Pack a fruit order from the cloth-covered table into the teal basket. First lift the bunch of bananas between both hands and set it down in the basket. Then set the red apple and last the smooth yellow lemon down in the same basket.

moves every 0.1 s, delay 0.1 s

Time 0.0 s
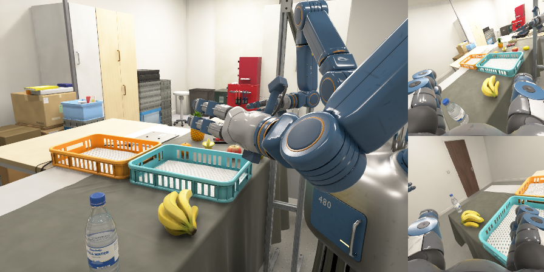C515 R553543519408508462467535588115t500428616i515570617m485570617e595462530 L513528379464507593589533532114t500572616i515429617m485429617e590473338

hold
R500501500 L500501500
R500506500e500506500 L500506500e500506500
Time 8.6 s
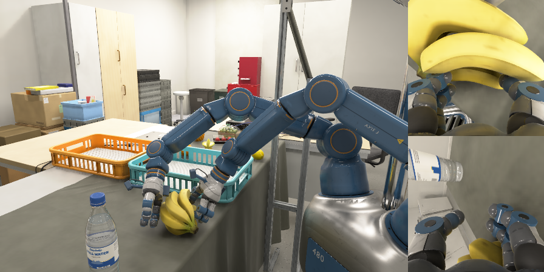C515 R460611439494564424494576565035t500470616i515528617m487528617e530537492 L494614460443582493476492597070t500547616i512453617m485455617e578521435

Rm497500500 L493498497
Li504502500
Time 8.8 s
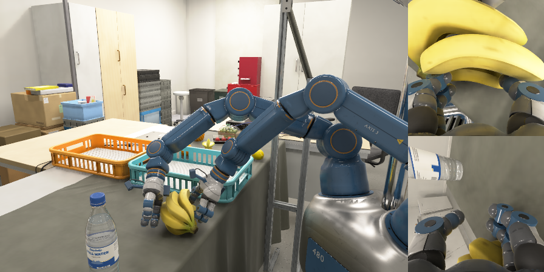C515 R460611439494564424494576565035t500470616i515528617m487528617e530537492 L494614460443582493476492597070t500547616i511453617m485455617e578521435

hold
R504500502m496501500 L494497497i505502500
R504493502 L495490497
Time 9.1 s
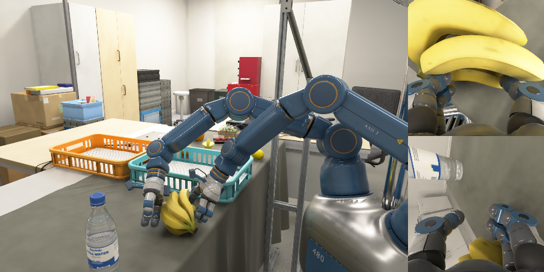C515 R460611439494564424494576565035t500470616i515528617m486528617e530537492 L493614460443582493475492597070t500547616i511453617m485455617e578521435

R503485504500504499500 L495482497501500500500i506503500
R503479507500506499500 L497477499500503500500i507502501
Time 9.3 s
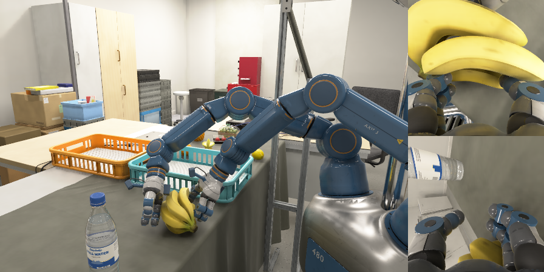C515 R460609439494564424494576565035t500470616i515528617m486528617e530536492 L493612460443582493476491597070t500547616i510454617m485455617e578521434

R503478511500509499500 L498475501500506500500i508502501
R502478516500512499500m496500500 L499475503501508501500i509501501
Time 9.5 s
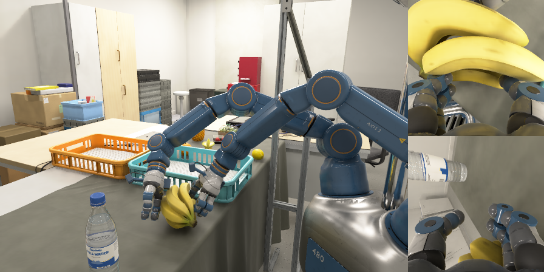C515 R460603442490564424497576565035t500470616i515528617m485529617e532531494 L494606461443582496480492598070t500547616i510454617m485455617e578516430

R502478518500513499500 L499475503501510501500
R503477520500514499500 L499474503500511500500i510502500
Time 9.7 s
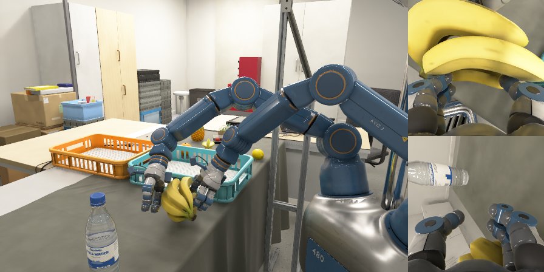C515 R459600445485564425501576565035t500470616i515528617m485529617e534529495 L495603462443582499486491599070t500547616i511454618m485455617e579514429

R503477520500514499500 L499474504500511500500i510502500
R503476520500514499500 L499474505500511501500i511502500
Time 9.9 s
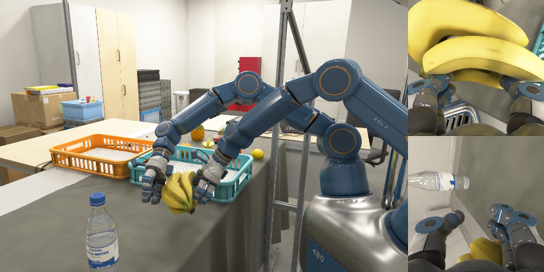C515 R459595449479564426506577564035t500470616i515528617m485529617e537524498 L495598463443582504494491599070t500547616i511455618m485455617e579511425

R504476520500514499500 L499474505500511501500i511501500
R505477519501513499500 L499475505500510500500i512501499
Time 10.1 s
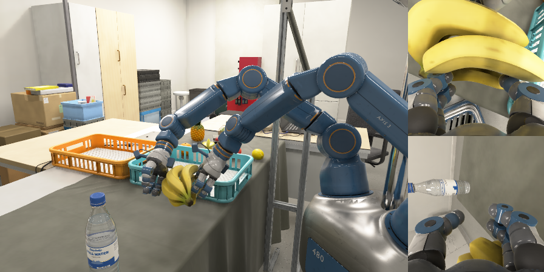C515 R459590453473564428511577563035t500470616i515528617m485529617e540520499 L496593464443582508503492600070t500547616i512455618m485455617e580508421

R505480516501513498500m496499500 L498477505501509500500i512501499
R505484512500511498500 L497481504501508500500i512501499
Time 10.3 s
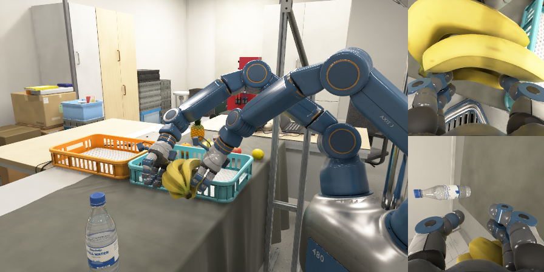C515 R459586458467564431516576563035t500470616i515528617m485528617e544515501 L497589465444582512510492599069t500547616i514455618m485455617e580506417

R505488508500508499500 L497486503500506500500
R505493503 L496491502i511500499
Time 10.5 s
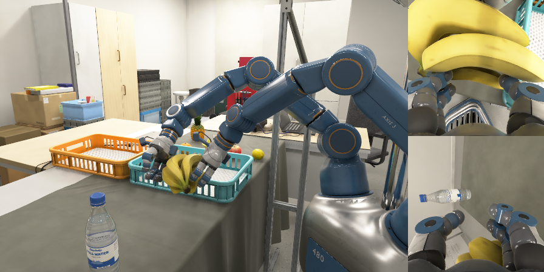C515 R459583461464564432520576562035t500470616i515528617m485528617e547512501 L497586466446582516515491598069t500547616i515455617m485455617e579505413

L496494501501501501500
hold
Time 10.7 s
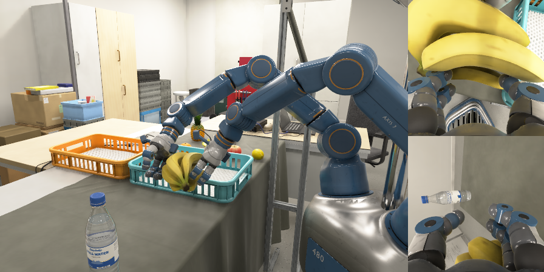C515 R459582461463564433520576562035t500470616i515528617m485528617e548511502 L498585466446582516517492598069t500547616i516455617m485455617e579504412

Li509500499
R505498498 Li508500499
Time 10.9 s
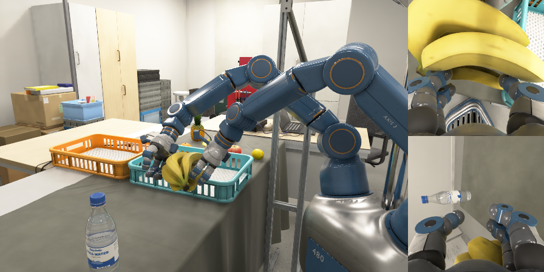C515 R459582461463564433520576562035t500470616i515528617m485528617e548511502 L498585466446582517517491598069t500547616i517455617m485455617e579504412

R506498505499505499500 L497497506500501500500t500501501
R508499513500507498500 L499496512500503500500i507500500
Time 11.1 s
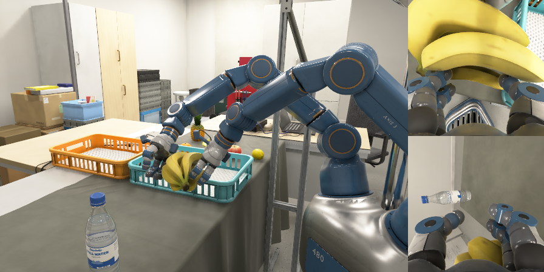C515 R459582462462564433521576561035t500470616i515528617m485528617e548511502 L498585466446582517517491598069t500547616i517455617m485455617e579504412

R511499524500509498500 L502496520500506500500
R512498534500511498500 L504496526501509500500t500501500
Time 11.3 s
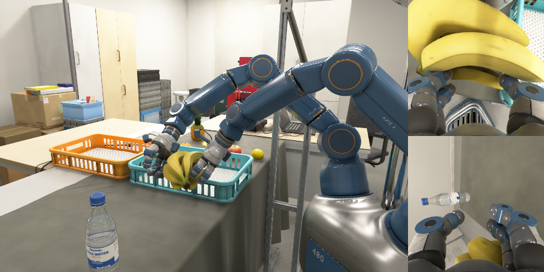C515 R460582466460564434523576561035t500470616i515528617m485528617e549511503 L499585469447582519520491598069t500547616i517455617m485455617e579505412

R514498541500513498500 L505496531501510500500i507500500
R514499545501514498500m496501500 L507496534501511500500i506500500
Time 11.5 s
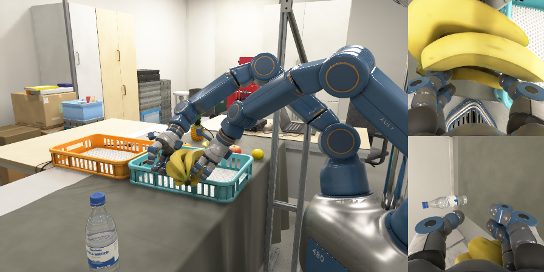C515 R462582475456564437528576559035t500470616i515528617m485528617e552509505 L500585475448583523528491596069t500547616i517455617m485455617e578506413

R515499546501515498500 L507496535501512500500
R516498546500515498500 L507496536501512500500
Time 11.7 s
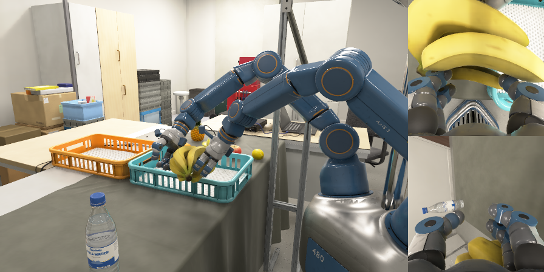C515 R464582485451565442533575557035t500470616i515528617m484528617e555507508 L503585482451583527536490593069t500546616i517455618m485455617e577507414

R516498546500514498500 L507496536501512500500
R517499546500514498500m497500500 L507496537501512500500i506500499
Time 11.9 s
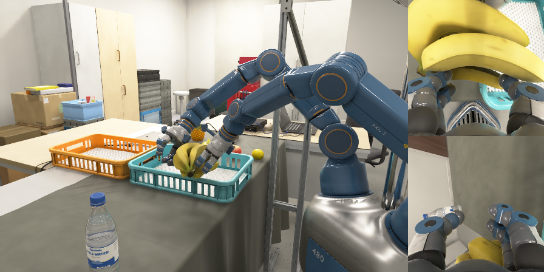C515 R467582499445566448540575553035t500470616i515528617m484528617e561505511 L505585491455583533546490588069t500547616i516455618m485455617e574511416

R517499545500514498500 L507496537501512499500t500502499
R517499545500515498500 L507496537502512499500
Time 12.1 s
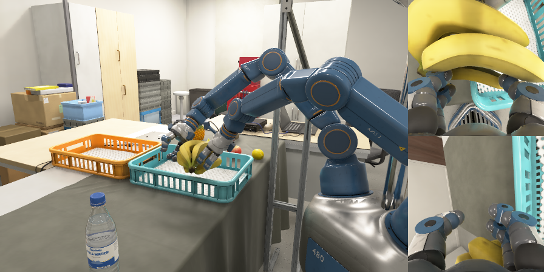C515 R470582510442566453545575549035t500470616i515528617m484528617e563504513 L508584499459583537553489584069t500547616i515455617m485455617e572515418

R517499545500515498500 L506496537502512500500
R518499545500514499500 L507497537501512500500i507499500
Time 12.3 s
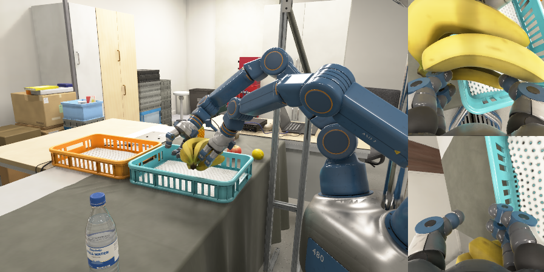C515 R472582518439566457549574546035t500470616i515528617m484528617e565504514 L509584504462583540559488580069t500547616i515455617m485455617e571517420

R518504543500514499500 L507501537501511500500
R516510539500513498500 L506508535501510500500
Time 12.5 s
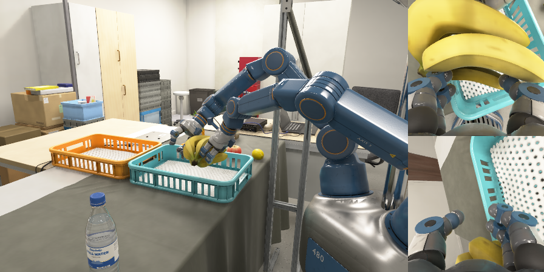C515 R476583528435567463552574542035t500470616i515528617m484528617e567504516 L511585512466583543565488575069t500547615i515455617m485455617e570521423

R513518529500510498500 L504516528501508500500
R510526519500508499500 L503524520501505500500t500502501i507498500
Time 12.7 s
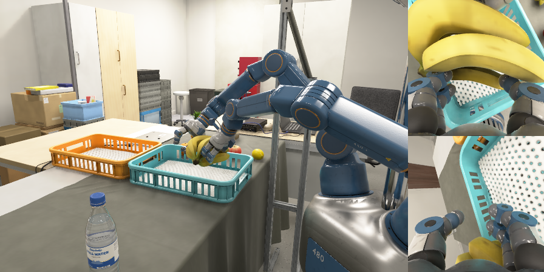C515 R478586537433567468556574538035t500470616i515528617m484528617e568505518 L512588518469583546570487570069t500547615i515455617m485455617e569527427

R507531509 L502528513
R504531502m498500500 L500530509
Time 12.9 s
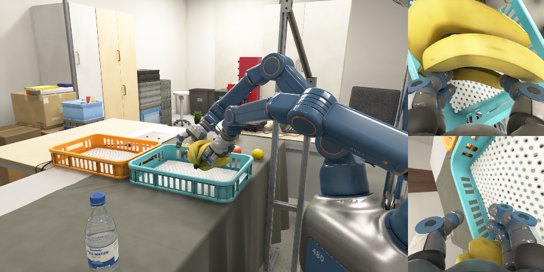C515 R480593541432567470557573537035t500470616i515528617m484528617e567508521 L513594521471583547572487568069t500547616i515455617m485455617e568532430

R503526498 L499525506
R503521497 L499518504t500501500
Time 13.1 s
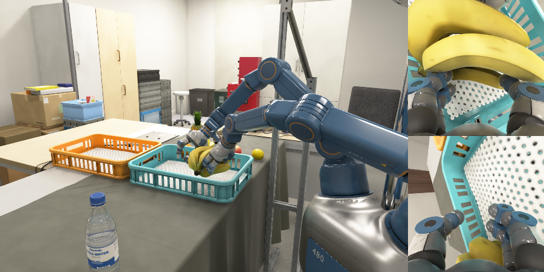C515 R480600542432567470557574537035t500470616i515528617m485528617e565511523 L513602522471583547573487568070t500547616i515455617m485455617e567536432

R503516496 L499513503501500501500i507497500
R503513495 L498511503
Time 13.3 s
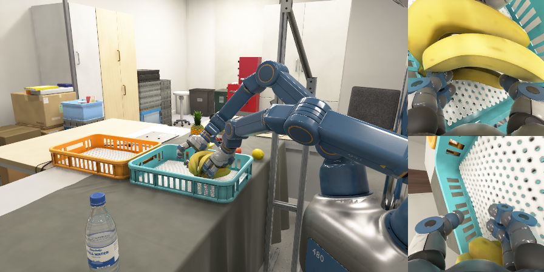C515 R480604542432567470557573537035t500470616i515528617m485528617e563514525 L514606522471583547573487568070t500547616i515455617m485455617e567538432

R502512495 L498510503
R503511496 L498509504
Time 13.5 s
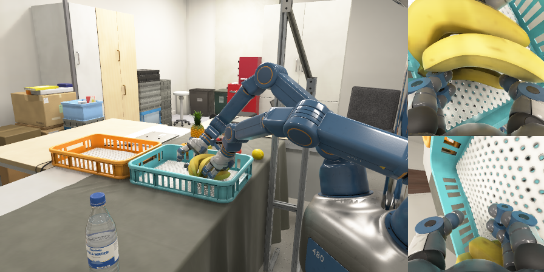C515 R480607542432567470557573537035t500470616i515528617m485528617e563516526 L514609522471583547573487567069t500547616i515455618m485455617e566540432

R503507496m496499500 L498504504
Li507498499
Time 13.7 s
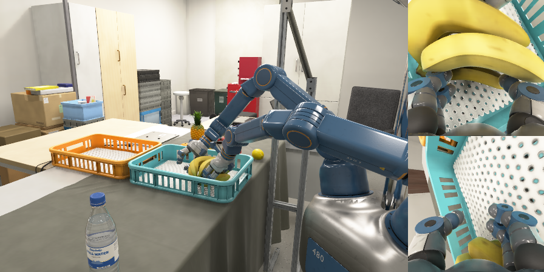C515 R480609542432567470557573537035t500470616i515528617m485528617e562518527 L514611522471583547573487567070t500547616i516455618m485455617e566541433

Rm496500500
hold
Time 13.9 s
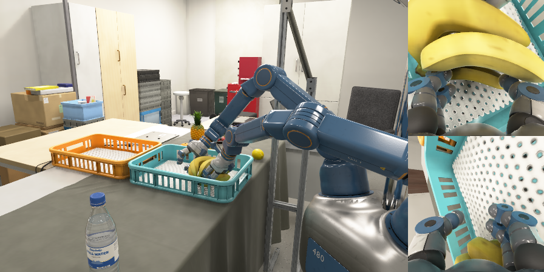C515 R480609542433568470558573537034t500470616i515528617m485527617e562518527 L514611522470583547573488567070t500547616i516455617m485455617e566541433

Rt500498500i500502500m497503500 L498498503t500503500i506496500m500498500
R499499499t500496500i500504500m497506500 L501497500t500506500i505492500m500496500
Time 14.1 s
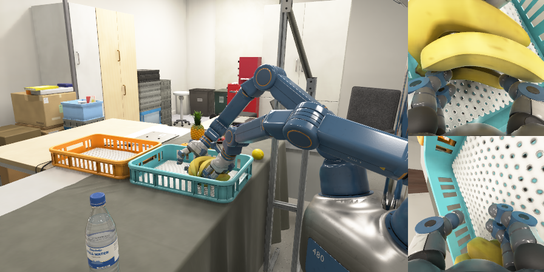C515 R481609542433568470558573537035t500470616i515528617m485527617e562518527 L514611522470583547573488567070t500547616i517455617m485455617e566541433

R496497504m497507500 L505496495t500507500m500496500
R493491508 L507491492i504492500
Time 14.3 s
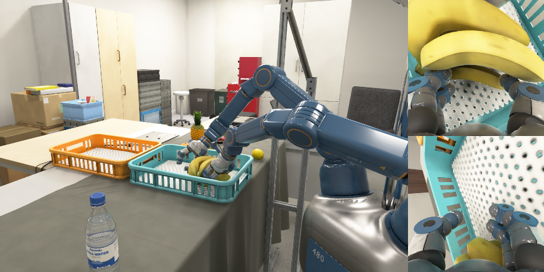C515 R480609543433568470558573536039t500468616i515530617m483530617e562518526 L514611522470583548573487567073t500549616i518453617m485453618e566540432

R493486509m500503500 L508486491t500505499i503494499
R494478509m502500500 L508477492t500501500i499498500
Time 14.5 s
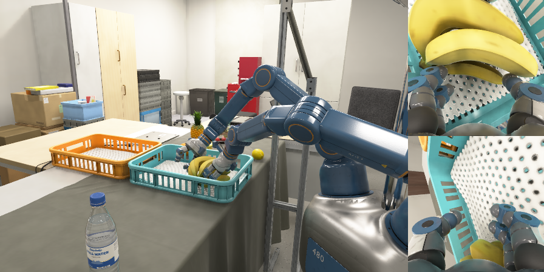C515 R478607544433568471558573535043t500467616i515531617m482533617e561518526 L516609520470583548573487567080t500553616i521448617m485451618e566537431

R496470508 L508469492t500498500i495502500
R501461506m502499500 L507461491i494504500
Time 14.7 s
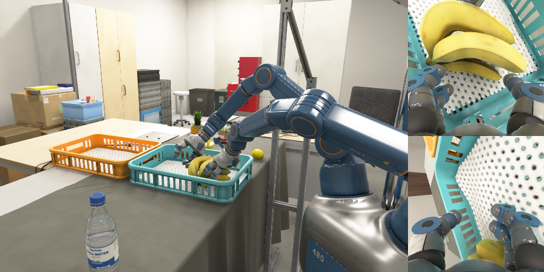C515 R477602546432568471558573535043t500467616i515532617m483533618e561517525 L517603518470583548573487568082t500554616i521446617m485451617e567532428

R508457506 L507456489e509471486
R516459511502500498500m501499500 L507459479499497500500e512466481
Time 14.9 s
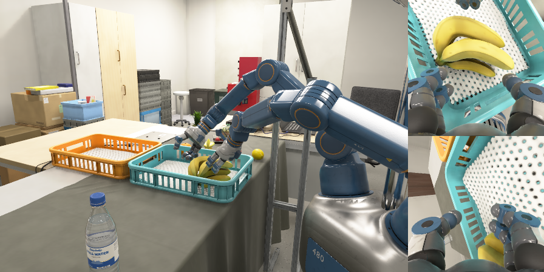C515 R478593548432568472558573535043t500467616i515532617m484533618e563513523 L519594516470583548573487568080t500552616i517449617m485451617e568527425

R524465519505500496500t500498500i500502500m501501500 L507468466498494501500t500501500i499499500m500497500e514462475
R530481527507501493500t500493500i500508500m500507500 L505478455498492502500t500507500i500493500m500491500
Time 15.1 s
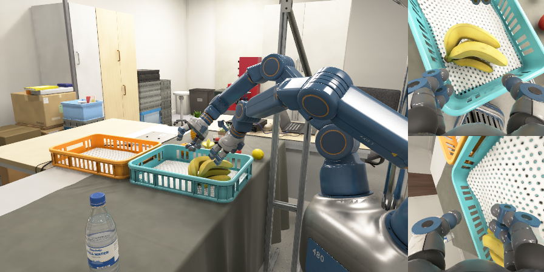C515 R482584551434570473560571537043t500467616i515532617m485533617e567508521 L520586510468583546570488570079t500552616i515450617m485451617e571519421

R534499533509501491500t500487500i500513500m500512500 L505486451497491502500t500513500i500487500m500487500
R535509535511500490500t500483500i500517500m500517500 L505490450497491502500t500517500i500483500m500483500
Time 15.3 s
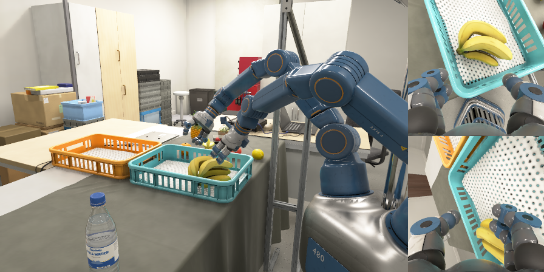C515 R491582559439577480566563542053t500461616i515537617m485537618e571504520 L522581497463583542565491576089t500557616i515445617m485445618e576507411

R535511536512500490500t500481500i500519500m500519500 L505490449497491502500t500515499i500487500m500487500
R535512535511501490500t500485500i500515500m500515500 L505489448497490502500i500492500
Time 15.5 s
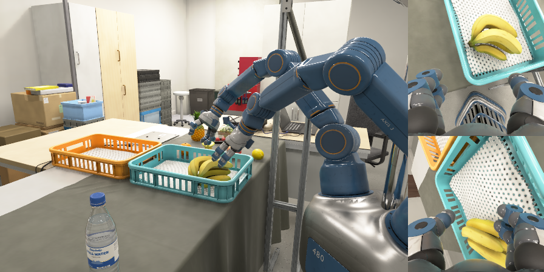C515 R497584565444581485569556546067t500454616i515544618m485544618e571504520 L523579488460583539561493579106t500565617i515437618m485437618e579503408

R535512535511501490500 L505489450497490502500i500495500m500495499e526477478
R535512535512501489500m500505499 L505490452497491501500e526480479
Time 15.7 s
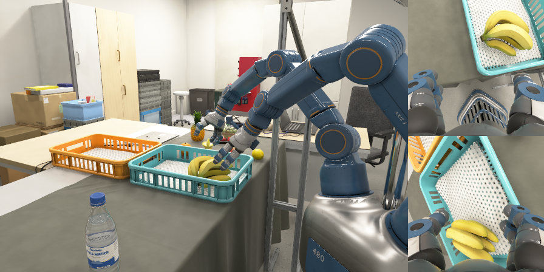C515 R505586573450586492573547549086t500445616i515553618m485553618e572504521 L524577477455583534555495584114t500571616i515432617m485432618e584497402

R535512535512501489500 L505490454497492501500m500498500
R534511535511500490500 L503492463497493501500
